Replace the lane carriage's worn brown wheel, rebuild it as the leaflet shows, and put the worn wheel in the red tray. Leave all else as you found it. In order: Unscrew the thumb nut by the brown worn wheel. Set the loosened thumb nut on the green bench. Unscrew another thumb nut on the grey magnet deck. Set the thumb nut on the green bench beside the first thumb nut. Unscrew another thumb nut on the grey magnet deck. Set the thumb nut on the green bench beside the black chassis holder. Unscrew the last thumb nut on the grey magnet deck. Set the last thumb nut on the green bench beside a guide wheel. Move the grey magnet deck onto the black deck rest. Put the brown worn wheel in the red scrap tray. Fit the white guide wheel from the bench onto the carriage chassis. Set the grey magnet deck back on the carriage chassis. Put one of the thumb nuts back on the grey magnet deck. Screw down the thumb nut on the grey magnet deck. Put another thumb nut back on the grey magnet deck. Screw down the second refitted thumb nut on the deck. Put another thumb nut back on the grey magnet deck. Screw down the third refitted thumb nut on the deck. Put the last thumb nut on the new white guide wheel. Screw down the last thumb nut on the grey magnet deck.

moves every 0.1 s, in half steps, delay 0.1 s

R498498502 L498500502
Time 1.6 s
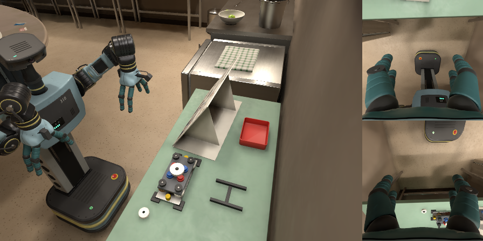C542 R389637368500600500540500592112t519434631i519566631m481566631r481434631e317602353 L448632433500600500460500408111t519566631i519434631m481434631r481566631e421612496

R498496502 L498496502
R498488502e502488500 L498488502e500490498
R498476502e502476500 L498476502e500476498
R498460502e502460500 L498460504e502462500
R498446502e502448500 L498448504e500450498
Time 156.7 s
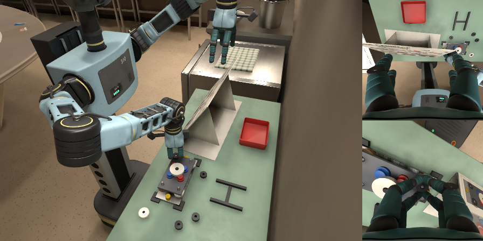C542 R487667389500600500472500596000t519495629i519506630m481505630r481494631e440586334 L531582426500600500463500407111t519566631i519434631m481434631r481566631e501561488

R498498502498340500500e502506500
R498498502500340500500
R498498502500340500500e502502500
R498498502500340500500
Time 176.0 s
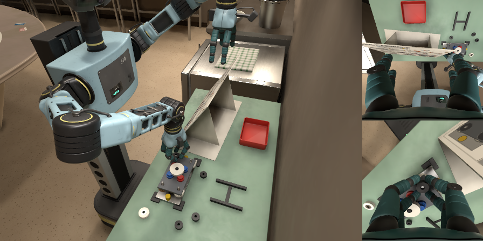C542 R488667389500600500594500533008t519488631i519512631m481512631r481488631e441583336 L531582426500600500463500407111t519566631i519434631m481434631r481566631e501561488

R498498500500618500500
R498498502500570500500
hold
hold
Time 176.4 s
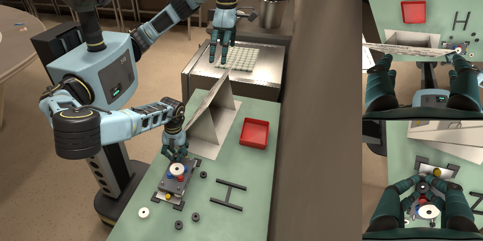C542 R487667389500600500599500483008t519488631i519512631m481512631r481488631e441582336 L531582426500600500463500407111t519566631i519434631m481434631r481566631e501561488

hold
hold
R498500500500488498500t500505500i500496500m500495500r500504500
R498500500500470498500
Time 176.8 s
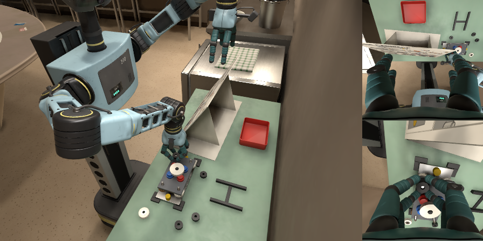C542 R487667389500600500599500483006t519489631i519511631m481512631r481488631e441582336 L531582426500600500463500407111t519566631i519434631m481434631r481566631e501561488

R498500500500430500500t500505500i500496500r500504500
R498498502500388500500t500505500i500496500m500495500r500504500e500508496
R498498502500356500500i500496500r500504500
R498498502500340500500t500501499i500499499m500499499r500501499
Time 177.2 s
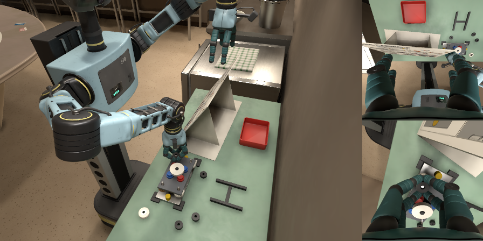C542 R487667389500600500596500530000t519494632i519508631m481507631r481492631e441583335 L531582426500600500463500407111t519566631i519434631m481434631r481566631e501561488

R498500502500334500500t500505497i500492496m500492496r500508496e500508498
R498500502498332500500t500510494i500485492m500485492r500515492
R498498502498332500500t500512494i500481490m500482490r500519490
R498498502498332500500e502508498
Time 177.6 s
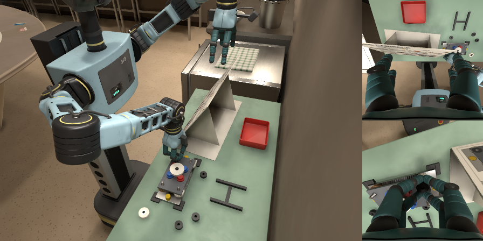C542 R487667389500600500538500592000t519496630i519507630m481505630r481493630e440585335 L531582426500600500463500407111t519566631i519434631m481434631r481566631e501561488

R498498502500330500500
R498498502500330500500
R498498502500330500500e500508498
R498498502498332498500
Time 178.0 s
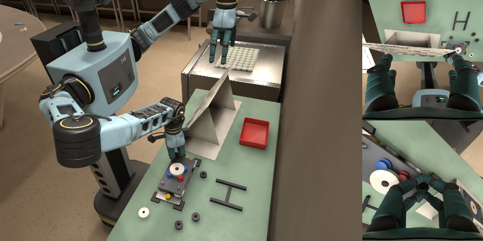C542 R487667389500600500452500588000t519496630i519507630m481504630r481493630e440586334 L531582426500600500463500407111t519566631i519434631m481434631r481566631e501561488

R498498502498332498500e500502500
R498498502498332498500
R498498502500330500500
R498498502500330500500e500506498
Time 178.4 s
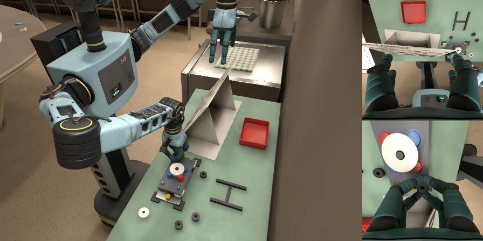C542 R487667389500600500402500518000t519496630i519507630m481504630r481493630e440587334 L531582426500600500463500407111t519566631i519434631m481434631r481566631e501561488

R498498502500330500500
R498498502498338500500
R498498502498380498500
hold
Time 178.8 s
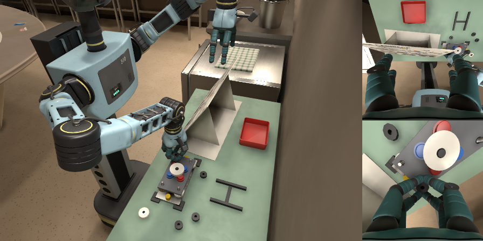C542 R487667389500600500421500438000t519496630i519507630m481504630r481493630e440588334 L531582426500600500463500407111t519566631i519434631m481434631r481566631e501561488

hold
R498500502500490500500t499508496i500485493m500486493r500515493
Rt499507497i500487494m500489495r500512495
Rr500512494
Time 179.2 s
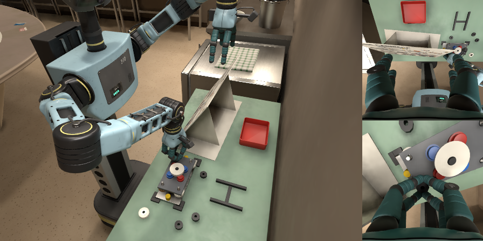C542 R487667389501600500430500428000t519496630i519507631m481505630r481493630e440589333 L531582426500600500463500407111t519566631i519434631m481434631r481566631e501561488

hold
R498498502500502500500i500487494r500512494
R498498502500514500500t500503498i500491496m500493496r500508496e502496502
R498498502500536500500t500497500i500499499m500501499r500500499
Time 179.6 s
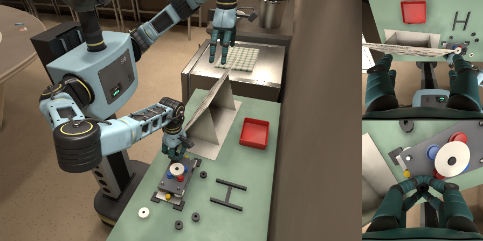C542 R487667389500600500429500430000t519496630i519507631m481505630r481493630e440589333 L531582426500600500463500407111t519566631i519434631m481434631r481566631e501561488

R498500502500576500500t500493501i500504501m500507501r500495501e502494502
R498500502500616500500t500493501i500505501r500495501
R498500502500644500500m500505501e502494502
R500498502500660500500i500503500
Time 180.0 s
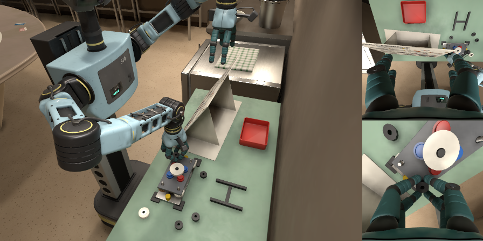C542 R487667389500600500404500472006t519489631i519511631m481511631r481489631e440588334 L531582426500600500463500407111t519566631i519434631m481434631r481566631e501561488

R500498502500664500500e502492502
R500498500500666500500
R498498500500668500500e502490504
R498500500500668500500
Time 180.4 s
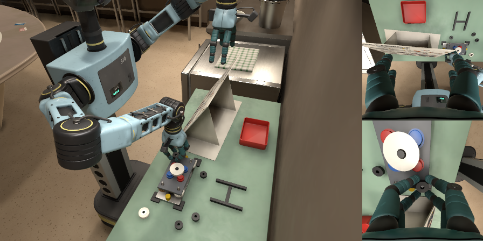C542 R487667389500600500417500555008t519488631i519512631m481512631r481488631e440587334 L531582426500600500463500407111t519566631i519434631m481434631r481566631e501561488

R498500502500668500500e502490504
R498500502502668500500
R498498502502668500500e502492504
R498498502500668500500
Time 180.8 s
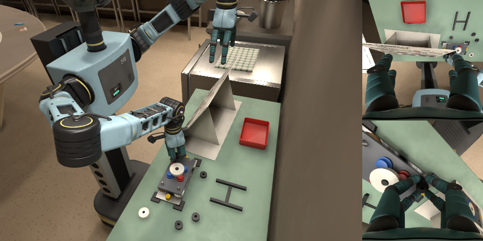C542 R487667389500600500491500600009t519488631i519512631m481512631r481488631e440586334 L531582426500600500463500407111t519566631i519434631m481434631r481566631e501561488

R498498500500666500500e504488506
R498500502500666500500
R500500502500666500500e502488504
R500500502500668500500
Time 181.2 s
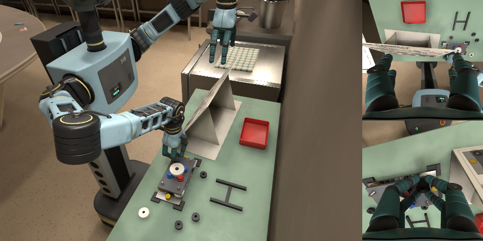C542 R487667389500600500571500571009t519488631i519512631m481512631r481488631e441584335 L531582426500600500463500407111t519566631i519434631m481434631r481566631e501561488

R500498500500668500500e502486506
R498498500500660500500
R498498500500618498500
R498498502500570498500
